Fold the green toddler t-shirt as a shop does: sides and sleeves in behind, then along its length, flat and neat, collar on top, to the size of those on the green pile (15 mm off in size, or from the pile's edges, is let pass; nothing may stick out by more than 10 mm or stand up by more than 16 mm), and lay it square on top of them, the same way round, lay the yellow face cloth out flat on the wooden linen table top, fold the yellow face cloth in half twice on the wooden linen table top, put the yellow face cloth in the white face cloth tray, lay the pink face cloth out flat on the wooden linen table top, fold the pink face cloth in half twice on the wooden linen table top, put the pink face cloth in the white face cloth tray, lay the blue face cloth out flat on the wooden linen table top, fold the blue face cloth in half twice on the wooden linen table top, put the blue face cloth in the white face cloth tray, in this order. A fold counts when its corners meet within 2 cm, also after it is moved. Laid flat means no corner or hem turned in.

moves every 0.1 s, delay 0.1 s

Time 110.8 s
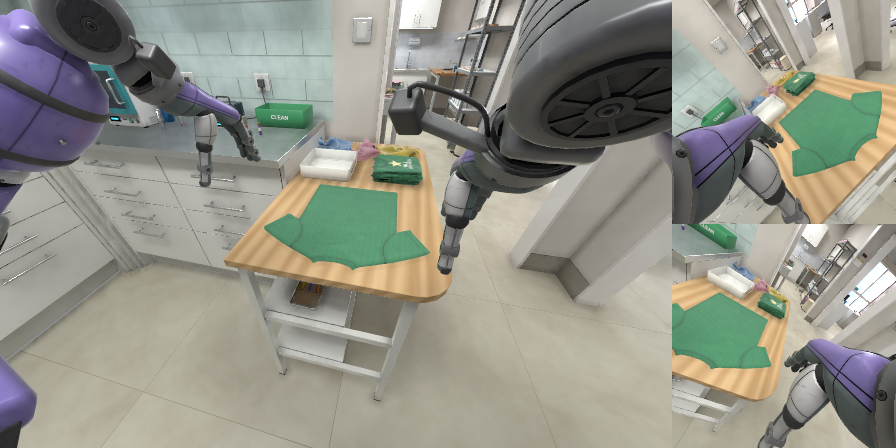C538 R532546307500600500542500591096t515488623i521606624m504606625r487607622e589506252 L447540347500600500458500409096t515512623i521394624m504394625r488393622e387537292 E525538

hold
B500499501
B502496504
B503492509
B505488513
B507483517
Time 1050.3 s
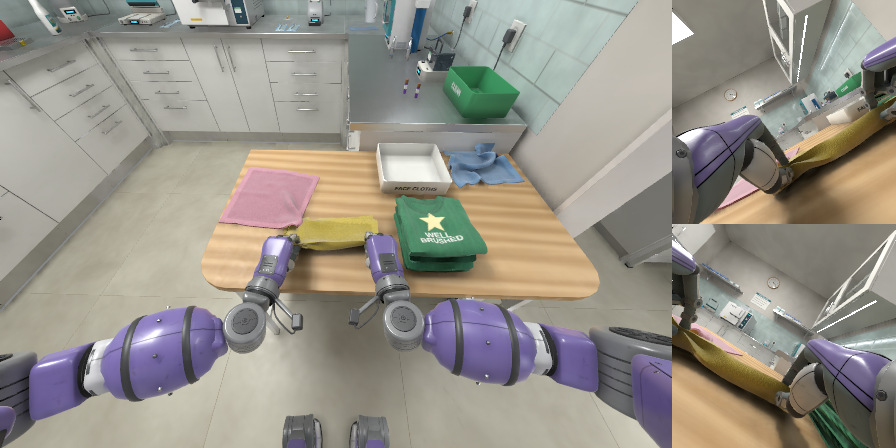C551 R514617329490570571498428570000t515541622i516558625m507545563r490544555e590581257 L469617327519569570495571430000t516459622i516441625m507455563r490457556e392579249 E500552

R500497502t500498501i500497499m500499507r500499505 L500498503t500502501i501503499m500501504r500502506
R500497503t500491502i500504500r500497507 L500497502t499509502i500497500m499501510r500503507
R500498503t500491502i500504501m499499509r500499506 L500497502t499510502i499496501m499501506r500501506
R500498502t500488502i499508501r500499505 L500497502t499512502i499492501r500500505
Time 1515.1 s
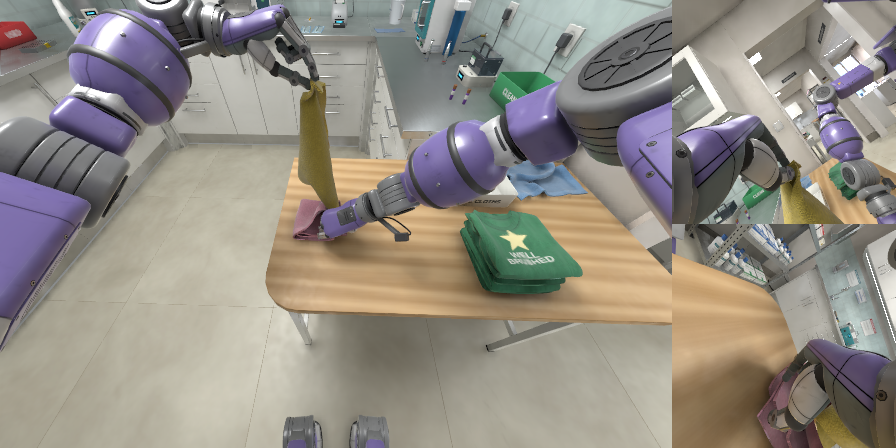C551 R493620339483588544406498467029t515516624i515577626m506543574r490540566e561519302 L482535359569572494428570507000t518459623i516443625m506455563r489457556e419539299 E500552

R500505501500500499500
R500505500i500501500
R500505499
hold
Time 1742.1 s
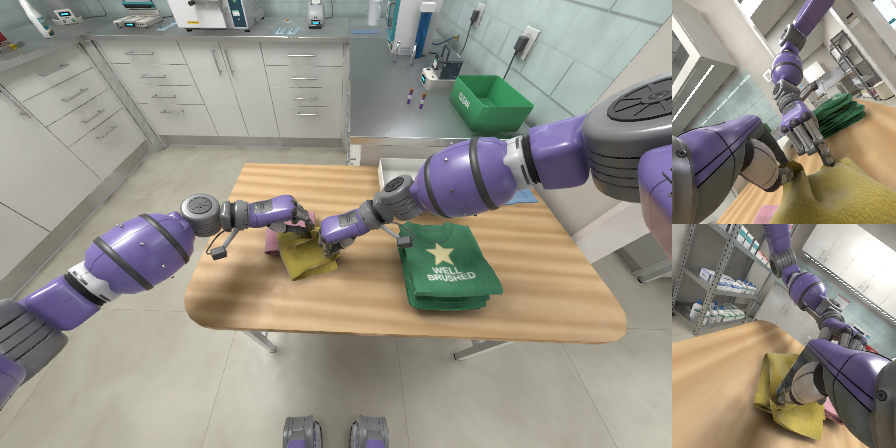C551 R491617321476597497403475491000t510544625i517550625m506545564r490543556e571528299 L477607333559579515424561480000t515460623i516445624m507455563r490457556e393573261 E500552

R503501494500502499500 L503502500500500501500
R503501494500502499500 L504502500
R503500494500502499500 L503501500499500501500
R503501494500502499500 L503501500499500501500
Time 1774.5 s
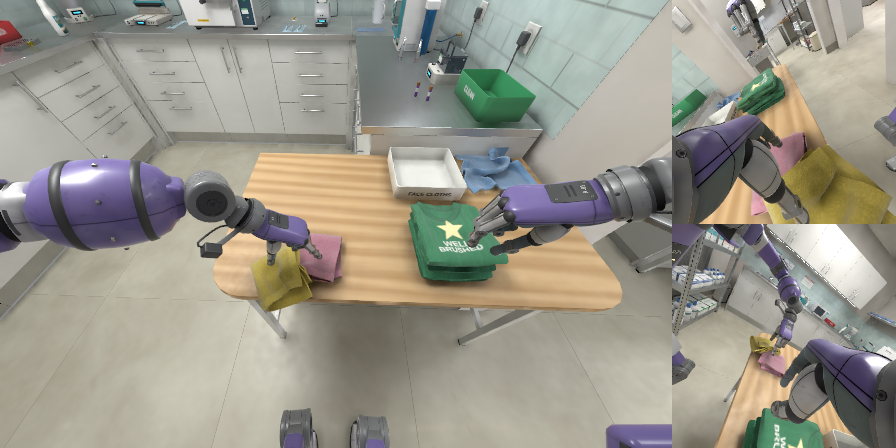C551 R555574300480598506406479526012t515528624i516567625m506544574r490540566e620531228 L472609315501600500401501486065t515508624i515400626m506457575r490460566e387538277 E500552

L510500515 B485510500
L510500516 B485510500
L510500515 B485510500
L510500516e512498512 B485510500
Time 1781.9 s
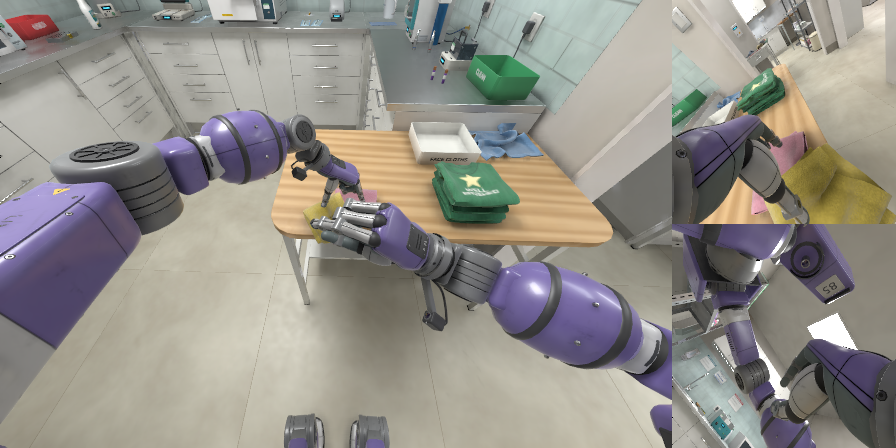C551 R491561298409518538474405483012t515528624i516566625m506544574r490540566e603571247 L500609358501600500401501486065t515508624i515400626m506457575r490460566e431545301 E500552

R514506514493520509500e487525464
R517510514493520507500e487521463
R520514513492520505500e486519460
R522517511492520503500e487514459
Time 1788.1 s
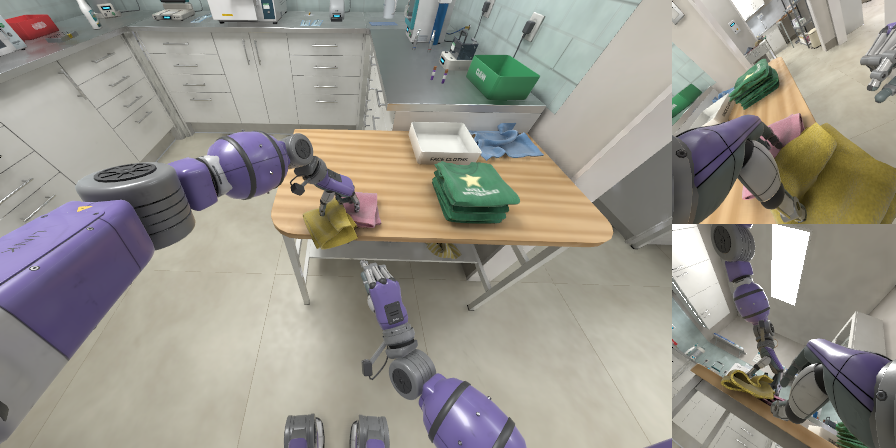C551 R511622312472535589490406533012t515528624i516566625m506544574r490540566e571597210 L497619358501600500401501486059t514503624i515403625m506457574r490460566e432551299 E500552

L499501493i501501500
L500502493
L500502493
L500502492t502499500
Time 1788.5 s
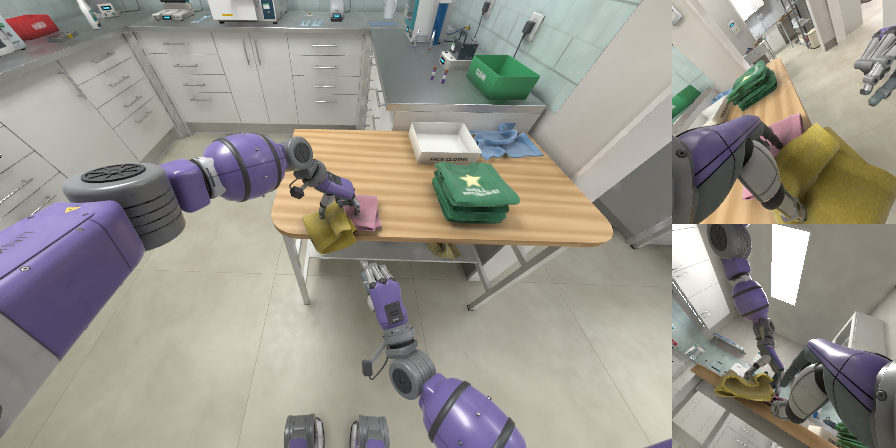C551 R511622312472535589490406533012t515528624i516566625m506544574r490540566e571597210 L497619355501600500401501486059t515504624i515404625m506457574r490460566e429551299 E500552

L500501492e493497499
L500501493e494496499
L499499495
L499497498
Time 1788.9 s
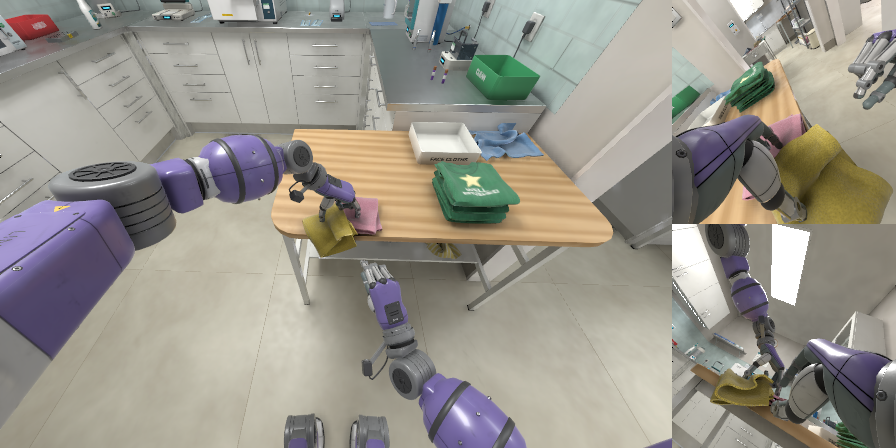C551 R511622312472535589490406533012t515528624i516566625m506544574r490540566e571597210 L497619353501600500401501486058t515503624i515404625m506457574r490460566e427550299 E500552

L499496499
L500494500
L500489500i500501501
L501484500t499500500i499500500
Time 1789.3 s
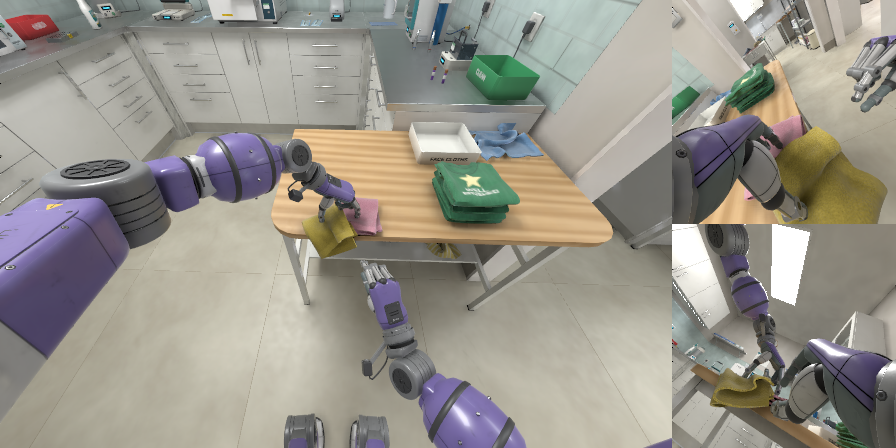C551 R511622312472535589490406533012t515528624i516566625m506544574r490540566e571597210 L497617352501600500401501486058t516503624i516404625m506457574r490460566e426548299 E500552

L500482500
L500483500
L499489501
L500496500
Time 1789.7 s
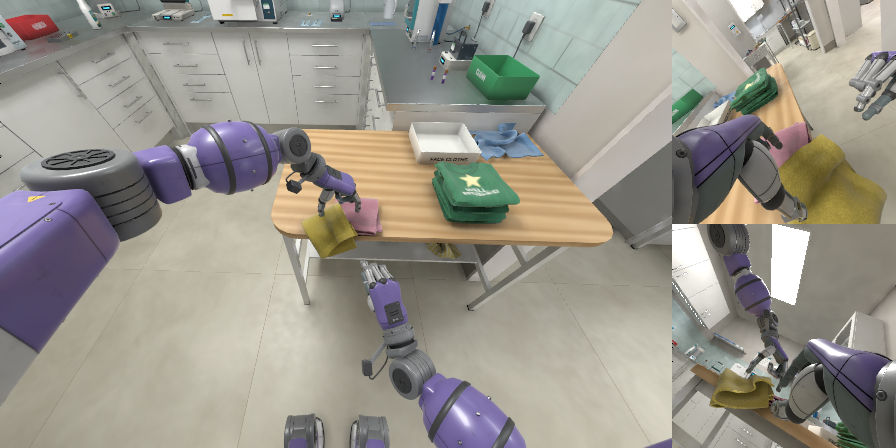C551 R511622312472535589490406533012t515528624i516566625m506544574r490540566e571597210 L497611352500600500401501486058t515503624i515404625m506457575r490460566e424545299 E500552

hold
hold
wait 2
R499500503503499501500t500497500i500503500 L494496502500500499500t500497501i501503501
R498501505505499502500 L488493504500500498500t500492501i501507501m500500498r500500499
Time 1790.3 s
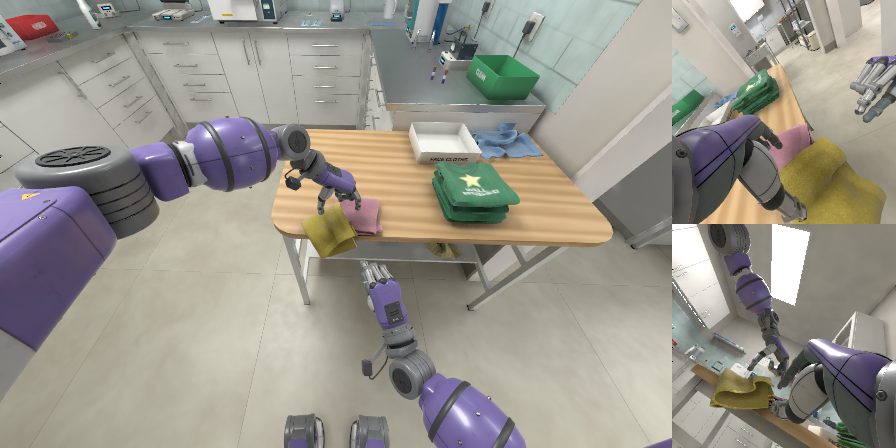C551 R511622312472534589490406533012t515527624i516567625m506544574r490540566e571597210 L497610352501600500401501486058t515503624i515404625m506457575r490460566e424545299 E500552

R498502507505499502500t500494500i499505500 L483491505500500498500t500495500i500505500m500500499r501500500
R498502506505499502500t500498500i499502500 L483492504500500498500t500495499i500505499m500500501r500500501
R498502507505499502500t500494500i499506500 L484491504501500497500m500500501r500500501e488495497
R498502506505500502500t500498500i500502500 L484491504t500496500i500505500
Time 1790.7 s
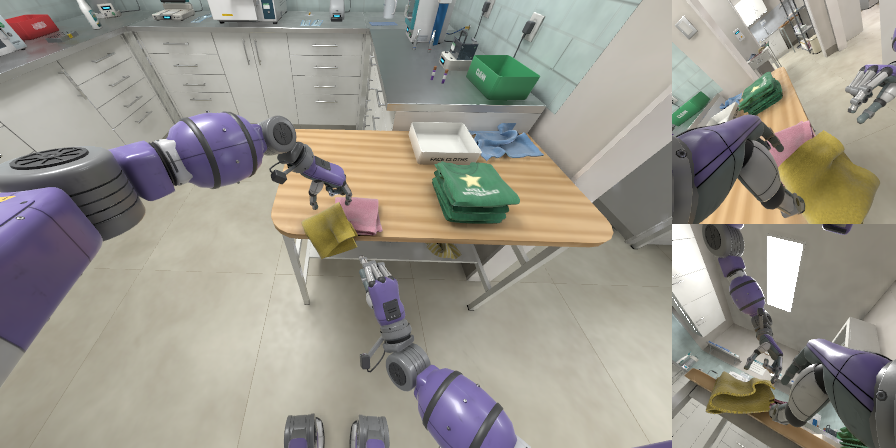C551 R511622315469526591492404525019t515523624i515571625m506544574r490540566e570599215 L491606354504600500401504486047t515496624i515411625m506457574r490460566e420544298 E500552

R498502507505500502500t500493500i500507500 L484491505500500498500t500494500i500506500
R498502507505499502500t500498500i500501500 L483491505500500498500i500506500
R498501507505499501500t500493500i500506500 L484492505500500497500t500495500i500505500
R499501506505500502500t500498500i500501500 L483491505t500494500i500505500
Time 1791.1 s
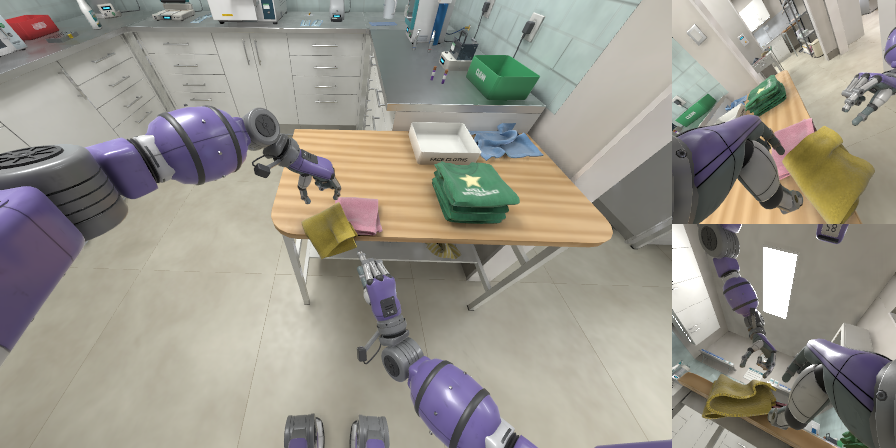C551 R510623318468519593494402518027t515518624i515576626m506544574r490540566e568600220 L484603356507600501401507486038t515490624i515418625m506457574r490460566e416543297 E500552

R498502506506500502500t500493500i500507500 L484491505500500498500t500496500i500505500
R498502507506499502500t500499500i500502500 L485491505500500498500t500497500i500505500
R498502507505499501500t500494500i500506500 L490495503t500497500i500504500
R498502507505499502500t500498500i500502500 Lt500496500
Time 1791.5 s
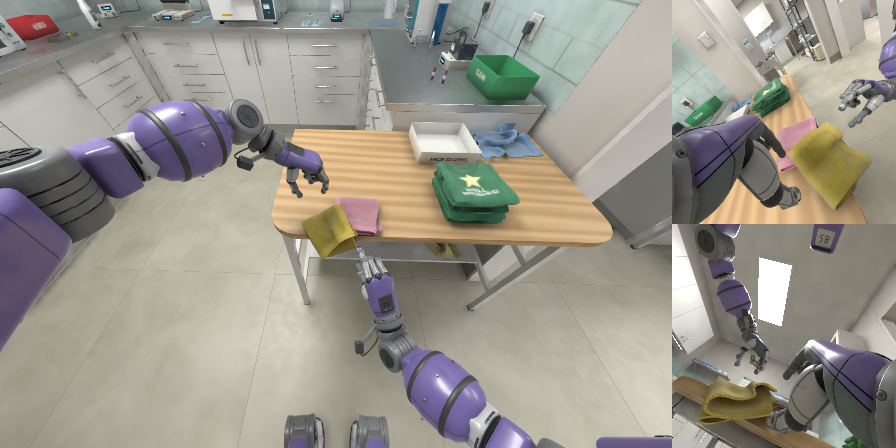C551 R509623321467510594497400509035t515512625i515582626m506544574r490540566e564602227 L478599358510599501401510486030t515485624i515425625m506457574r490460566e412543295 E500552

R498502507505500502500t500493500i500507500 Lt500496500
R498501508505500502500t500493500i500507500 Li500504500r500500499
R496500510 Li499500500
R495498514 Lt500497500i500503500
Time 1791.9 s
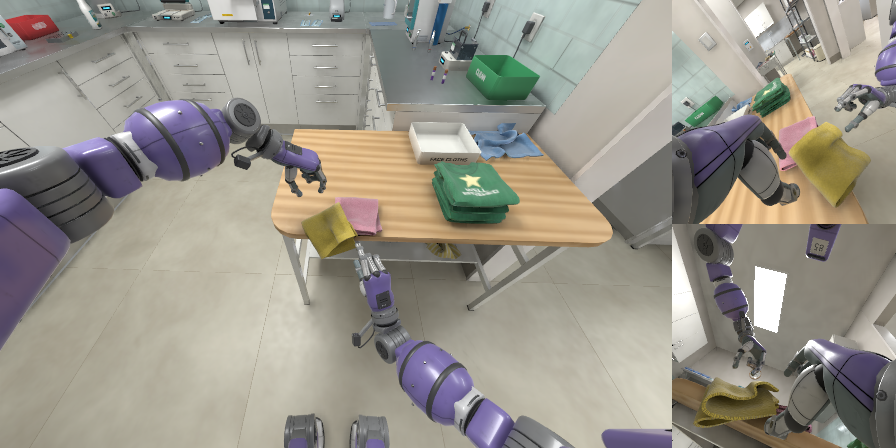C551 R508623324466503594500400503047t515505625i515590626m506544574r490540566e560603232 L477599358510599501401510486025t515481624i515427625m506457574r490460566e412543295 E500552

R495498517 Lt500499500i500498500
R496498517 Li500499500
R496497517
R495497516t500502500i500498500
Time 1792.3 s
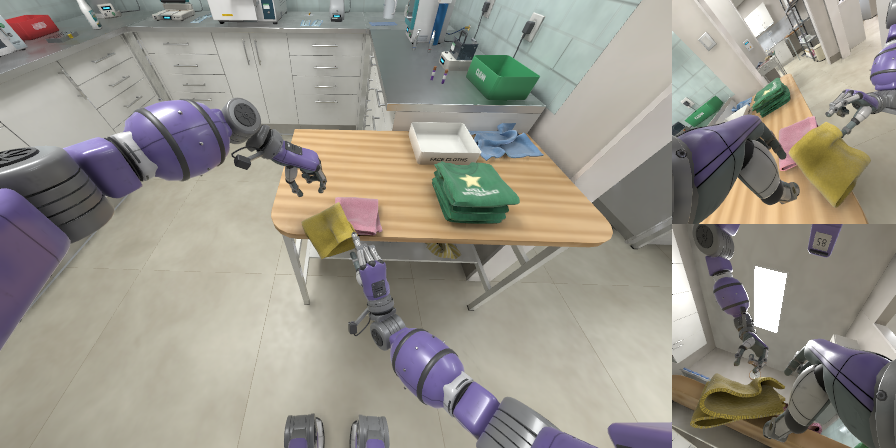C551 R506623330466503594500400503048t515503625i515590626m506544574r490540566e557603236 L478599358510599501401510486024t515480624i515426625m506457574r490460566e412543295 E500552

R496496511t500503500i500497500r500500499
R499496505t500501500i500499500r500500499
R500495502t500501500i500499500
R500496501t500506500i500494500m501500498r500500499
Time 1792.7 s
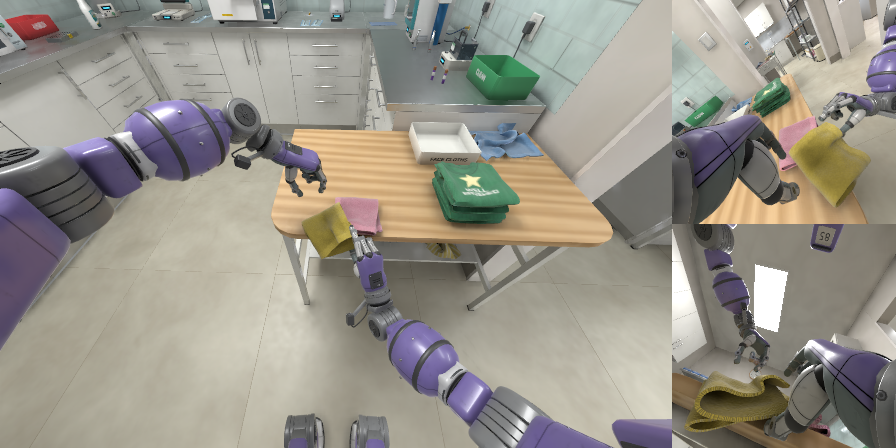C551 R505621334466503594500400503046t515505625i515588626m506544574r490540565e556603240 L478599358510599501401510486024t515480624i515426625m506457574r490460566e412543295 E500552

R500495501t500503500i500497500m501500500r500500501
R500496501t500504500i500497500r500500501
R500496499t501500500m500500501
R501496496t500501500i500498500
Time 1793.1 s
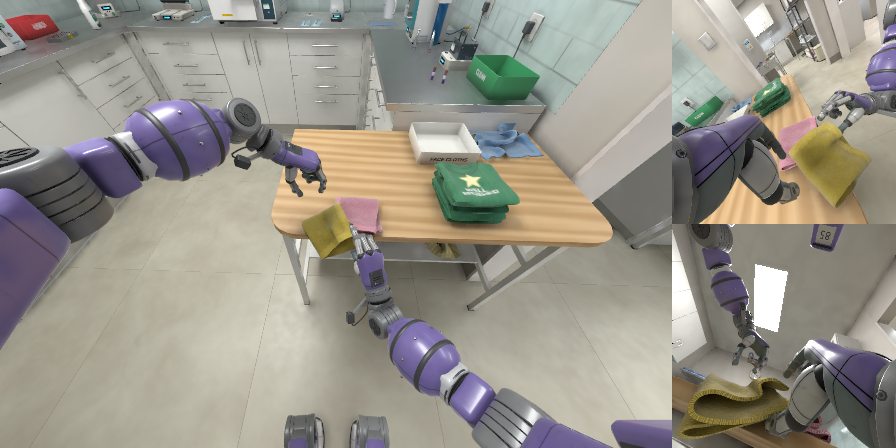C551 R505619335466503594499400503040t515509625i515584626m507544574r490540566e557602239 L478599358510599501401510486024t515480624i515426625m506457574r490460566e412543295 E500552

R501497494t500506500i500493500m500500498r500500498
R501497493t500504500i500496500m500500501r499500500
R502497493t500499500i500500499m500500501r500500501
R503498494t500504499i500496499m499500500r500500501
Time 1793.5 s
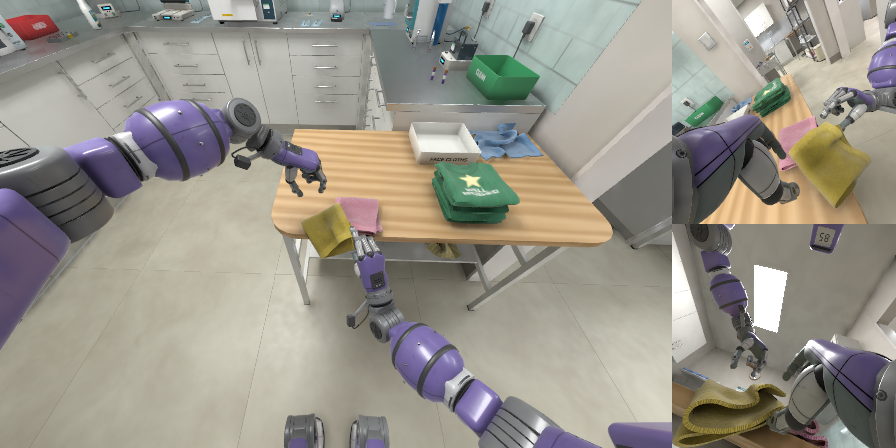C551 R505618332466503594499400503033t515513625i515579626m507543574r490540565e558603237 L478599358510599501401510486024t515480624i515426625m506457574r490460566e412543295 E500552

R503498494t500501500i500498500m499500500
R502497494t500499500i500500501
Rt500504500i500496500r500500499
Rt500502500i500499500r501500500
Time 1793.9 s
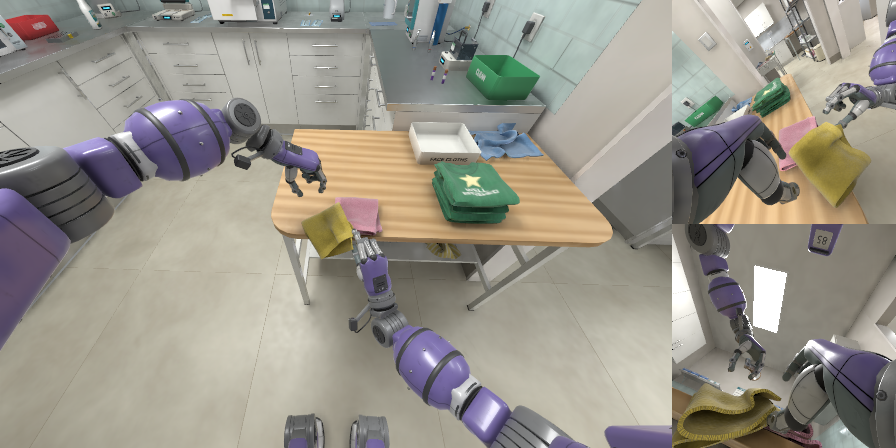C551 R506617330466503594499400503033t515513624i515579626m506543574r490540566e560602234 L478599358510599501401510486024t515480624i515426625m506457574r490460566e412543295 E500552

Rt500504500i500496500m501500500r500500499
Rt500501500i500501500r500500501
hold
Rt500499500
hold
R500502500
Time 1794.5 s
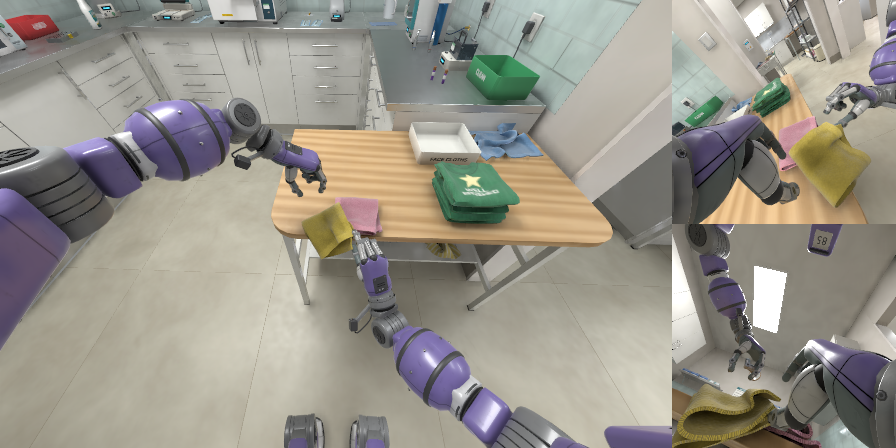C551 R506617330466503594499400503029t515516624i515577625m507543574r490540567e560602234 L478599358510599501401510486024t515480624i515426625m506457574r490460566e412543295 E500552

R499506500
R498509501500499499500
R498510501
R497508501
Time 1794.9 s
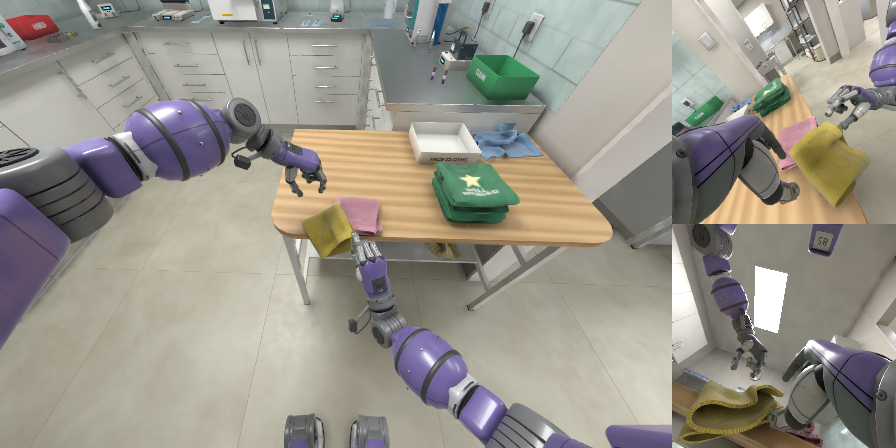C551 R506619330465503594499400503029t515516624i515577625m507543574r490540567e559603235 L478599358510599501401510486024t515480624i515426625m506457574r490460566e412543295 E500552

R495506501
R493504501
R492503500
R493500499t500501500i500499500
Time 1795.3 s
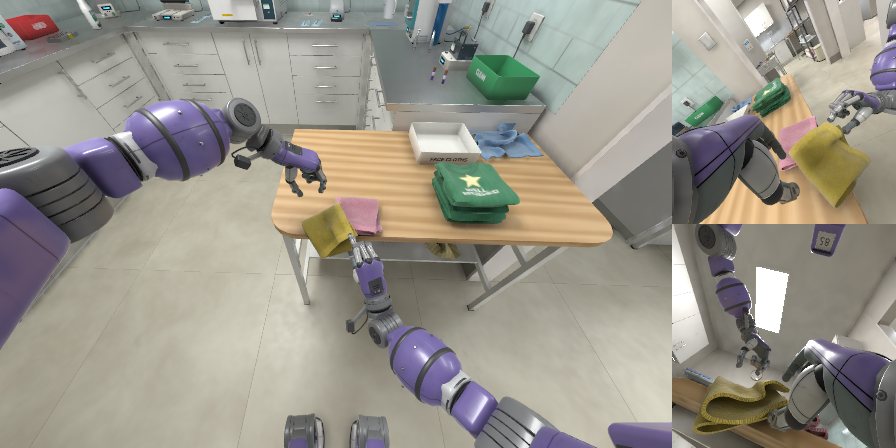C551 R504622330465503594499400503029t515516624i515577625m507543574r490540567e557603236 L478599358510599501401510486024t515480624i515426625m506457574r490460566e412543295 E500552

R497497499
R500494499t500502500r500500499
R501493498t500507499i500494499m500500499r500500498e508499498
R501493498t500501500i500499500m499500500r500500499
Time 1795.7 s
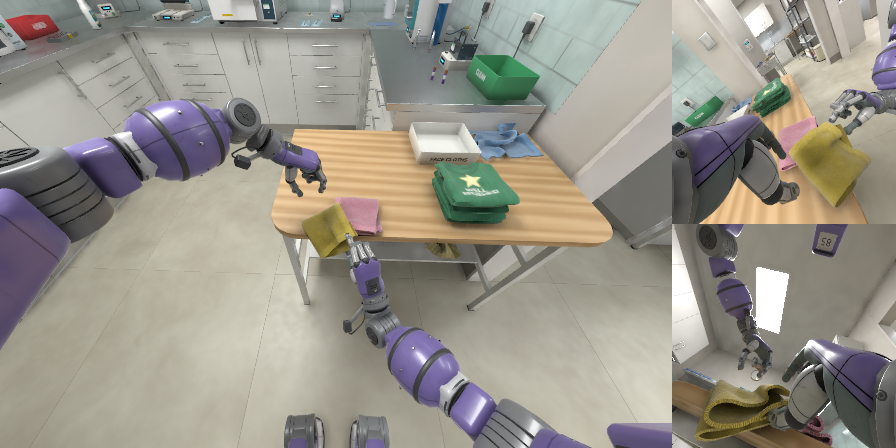C551 R502620330465503594499400503027t515517624i515576625m507543574r490540566e556603236 L478599358510599501401510486024t515480624i515426625m506457574r490460566e412543295 E500552

R501493498t500504500i500496500m500500499
R500495499t500499500i500501500m500500501r500500501
Ri500501500
R500499500
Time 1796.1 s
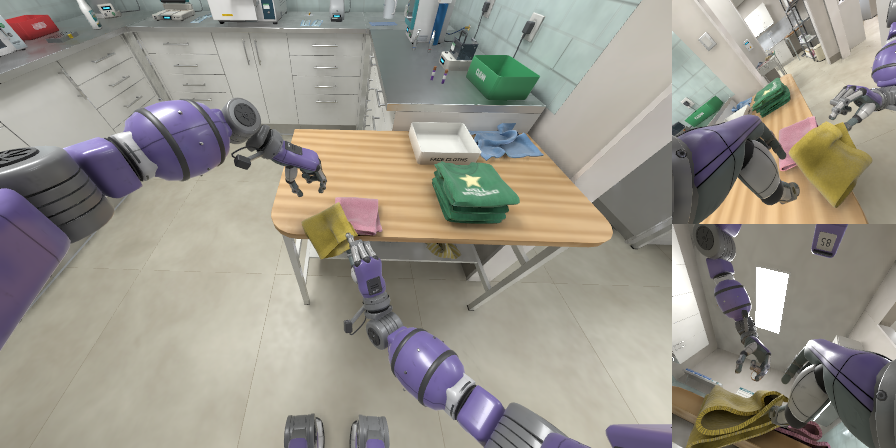C551 R502618329465504594498400503022t515521624i515573625m506543574r490540566e559603235 L478599358510599501401510486024t515480624i515426625m506457574r490460566e412543295 E500552

hold
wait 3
R500501500t500501500i500499500
R500502500t500502500i500498500
R500502500t500507499i500494499m500500498r500500498
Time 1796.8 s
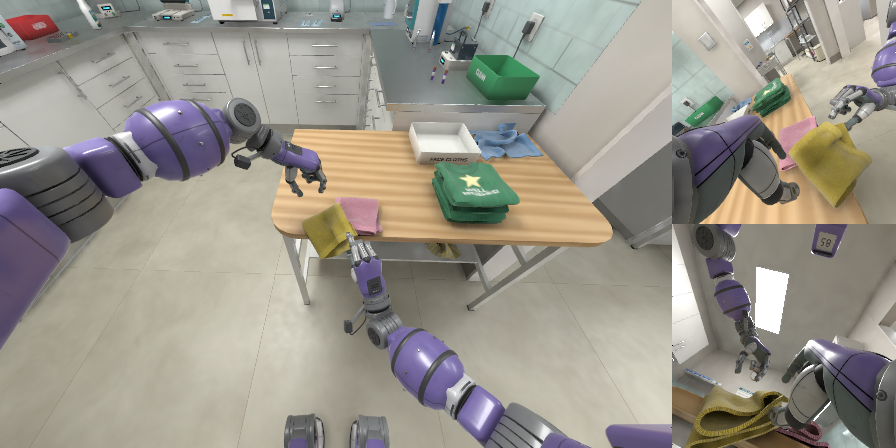C551 R503618329465503594499400503024t515520624i515574625m506543574r490540566e559603235 L478599358510599501401510486024t515480624i515426625m506457574r490460566e412543295 E500552

R499502500t500504500i500496500m499500500r499500500
R499503500t500503500i500497500m500500501r500500501
R500503500t500502501i500497501m500500501r500500501
R501503500
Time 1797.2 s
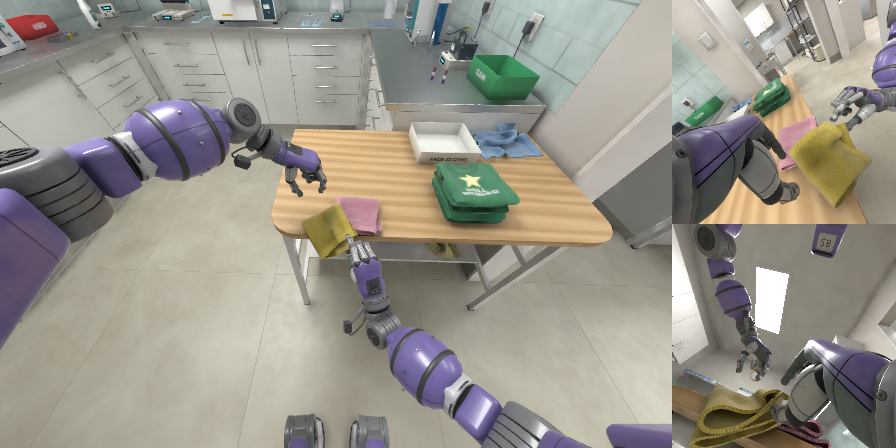C551 R502619329465503594499400503017t515525624i515570625m506543574r490540566e558603235 L478599358510599501401510486024t515480624i515426625m506457574r490460566e412543295 E500552

R500503500t500503500i500496500
R500503500t500501500i500498500
R500503500t500505499i500494499m500500499r500500499
R500503499500501500500t500501500i500498500m500501500r501500500
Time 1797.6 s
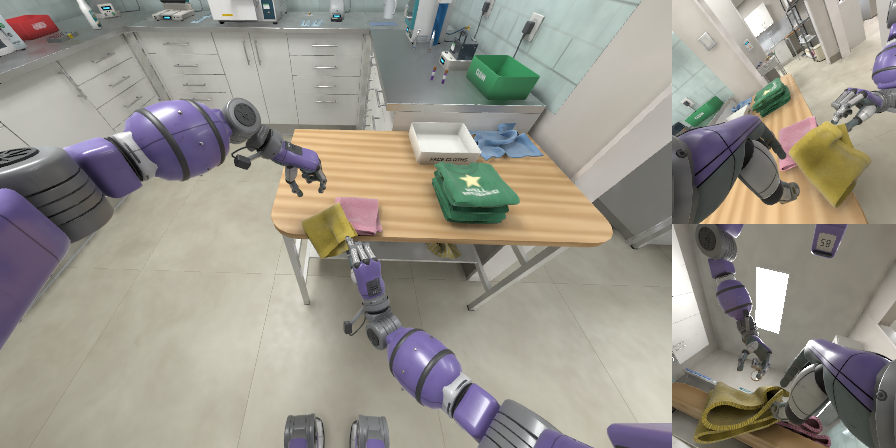C551 R503620329465503594499400503013t515527624i516566626m506543574r490540566e557603236 L478599358510599501401510486024t515480624i515426625m506457574r490460566e412543295 E500552

Rt500504500i500495500
R500502500i500496500m500500501
R500503500t500504500i500495500r499500500
R500503500t500504500i500496500
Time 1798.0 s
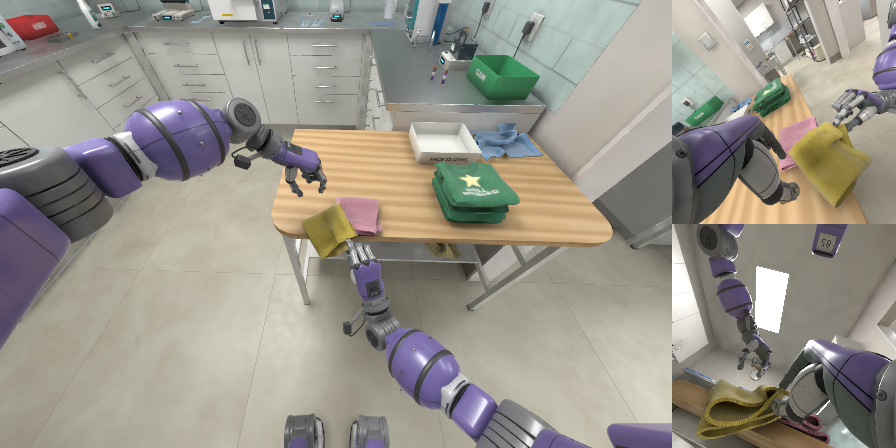C551 R503621329466503594499400503006t515531624i516560625m506544574r491540566e557603236 L478599358510599501401510486024t515480624i515426625m506457574r490460566e412543295 E500552

R500503500i500495500
R500503500t500504500i501495500
Rt500504500i501495500
R500502500t500504500i501495500
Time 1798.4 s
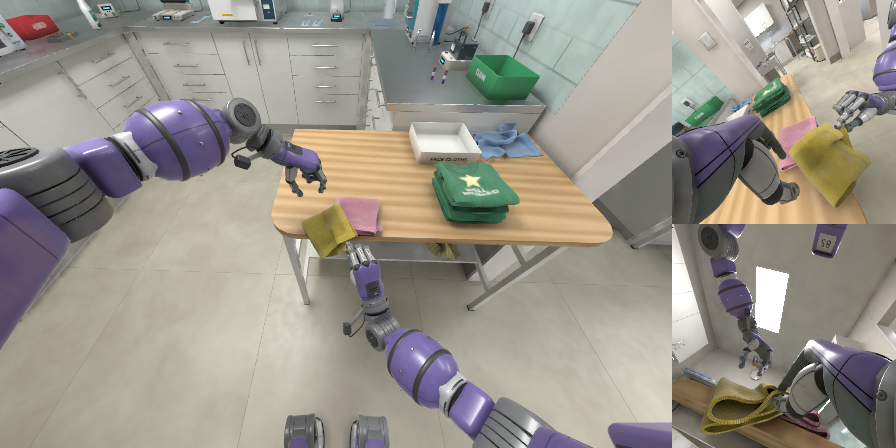C551 R503622329466503594499400503000t516535624i516555626m506544575r490540566e556603236 L478599358510599501401510486024t515480624i515426625m506457574r490460566e412543295 E500552

Rt499504500i500495499
R500501500t500505500i501494498
Rt500506499i501494498
Rt500507499
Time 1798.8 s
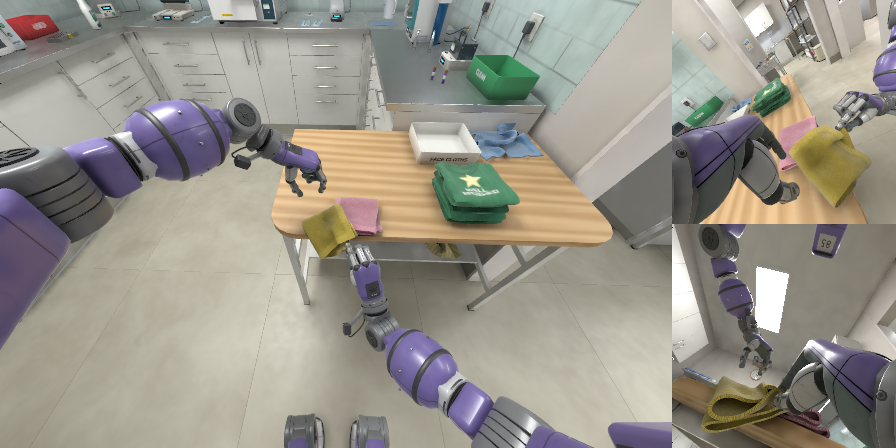C551 R502623329466503594499400503000t515537625i517553626m506544575r490540566e556603237 L478599358510599501401510486024t515480624i515426625m506457574r490460566e412543295 E500552

Rt500506498m500500499
Rt500510497i501489497m500500497r500500497
Rt501511496i502488496
Rm500500497r500500497
Rm500500497r500500497
R500499501499500500500m500500497
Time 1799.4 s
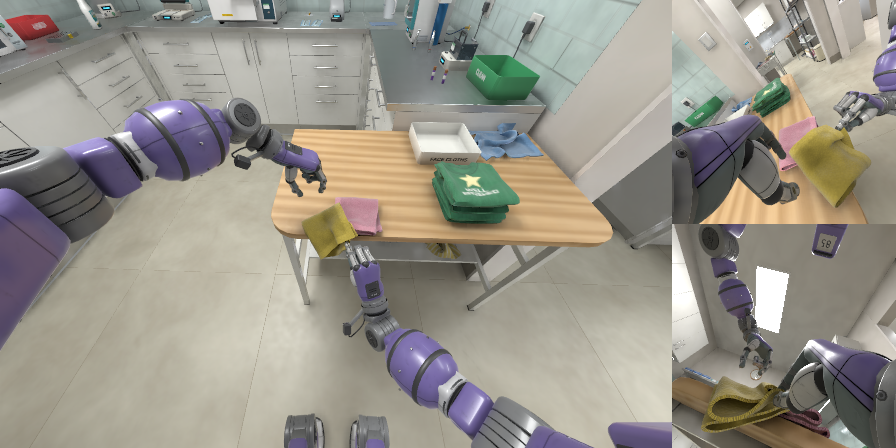C551 R502623329466503594499400503000t516538625i517552626m506544571r490540563e556603237 L478599358510599501401510486024t515480624i515426625m506457574r490460566e412543295 E500552

R500498502498500500500m500500497r500500497
R500497502498500499500m500500497r500501497
R500496502498500499500m500500497
R500496502497500499500m500500497r500501497
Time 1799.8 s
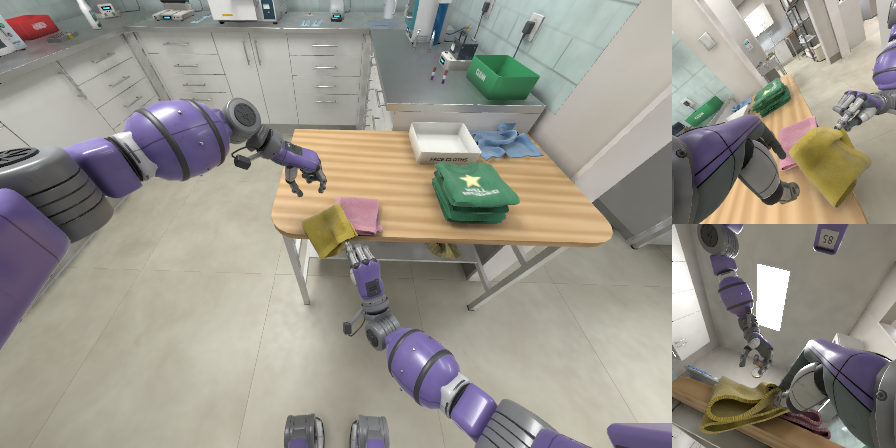C551 R503622330466506594498400506000t516538625i517552626m506544567r490541558e557603235 L478599358510599501401510486024t515480624i515426625m506457574r490460566e412543295 E500552

R500495502497500499500m500500497r500501498
R500495503497500499500
R500495503497500499500m500501498r500501499
R500496503496500499500r500501499
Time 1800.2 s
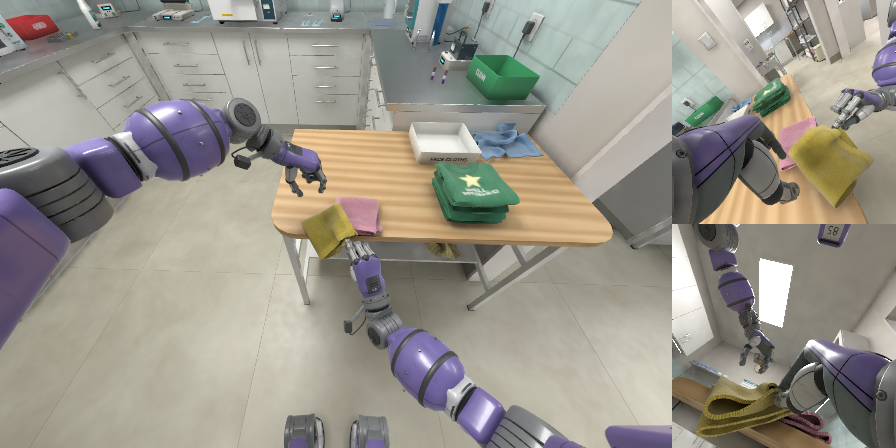C551 R502620331466510594497401510000t516538625i517552626m506544564r490542557e559603234 L478599358510599501401510486024t515480624i515426625m506457574r490460566e412543295 E500552

R500495503496500499500
R500494504496500499500
R500494504496500498500
R500495504496500498500
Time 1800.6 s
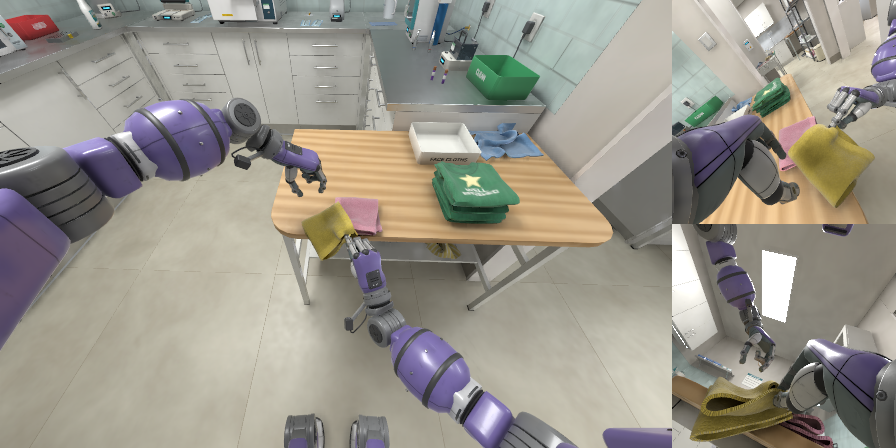C551 R502618332467516593495401515000t516538625i517552626m506545563r490543556e560602232 L478599358510599501401510486024t515480624i515426625m506457574r490460566e412543295 E500552

R501495504496500499500
R500495505496500499500
R500495505496500498500
R499494505496500498500
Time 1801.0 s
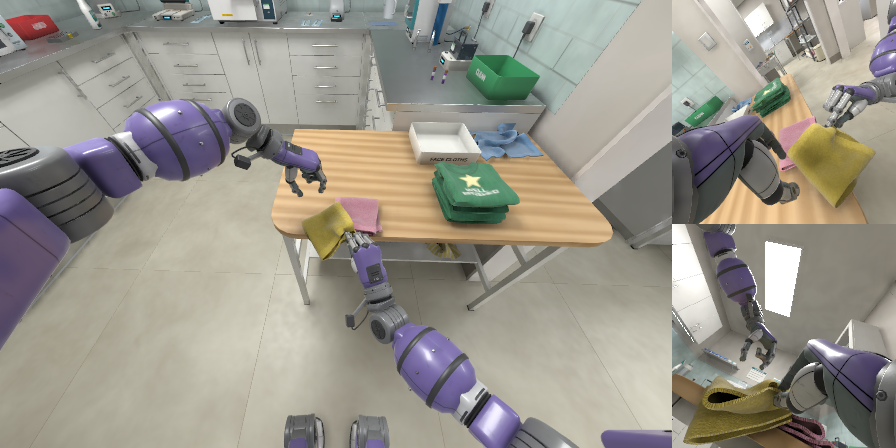C551 R502617334467522592493403521000t516538625i517552626m506545563r490543556e562602231 L478599358510599501401510486024t515480624i515426625m506457574r490460566e412543295 E500552

R500494505495500499500
R499495505495500499500
R499495505495500498500
R499494505495500498500
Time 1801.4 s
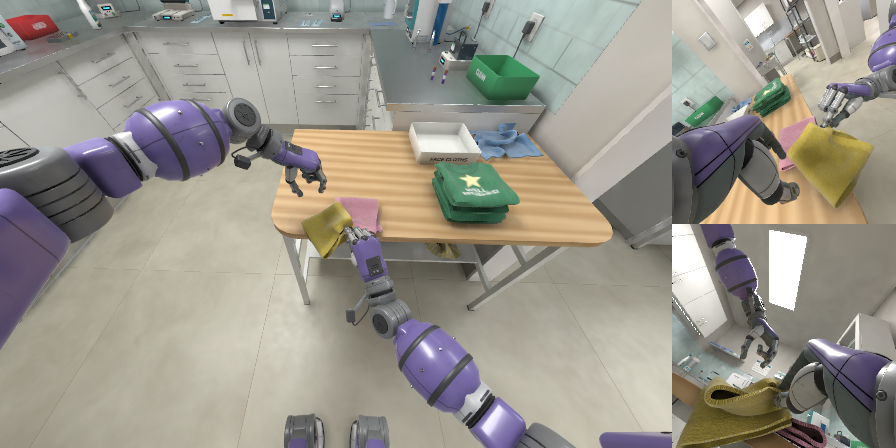C551 R502615336468530590490405528000t516538625i517552626m506545563r490543556e562602229 L478599358510599501401510486024t515480624i515426625m506457574r490460566e412543295 E500552

R499494505495500498500
R499494506495500498500
R499495506495500498500
R500494506495500498500
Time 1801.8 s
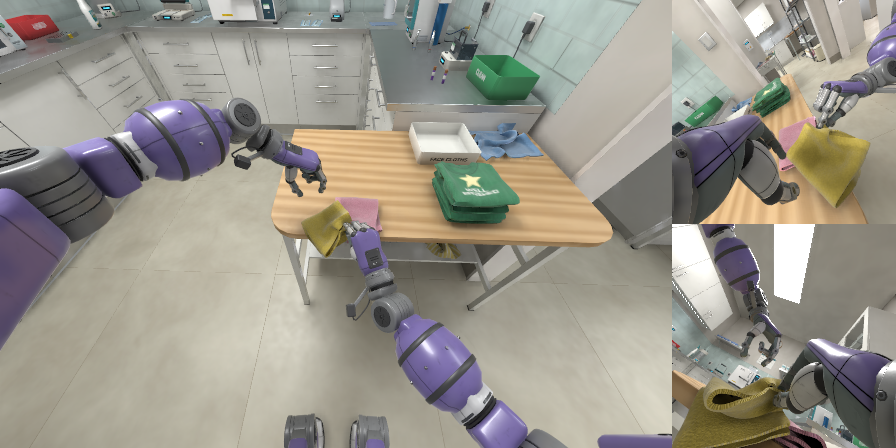C551 R502613338468537588488407534000t516538625i517552626m506545563r490543556e561603228 L478599358510599501401510486024t515480624i515426625m506457574r490460566e412543295 E500552

R499495506495500498500
R499494507496500499500
R499494508495500499500
R499492509495500498500
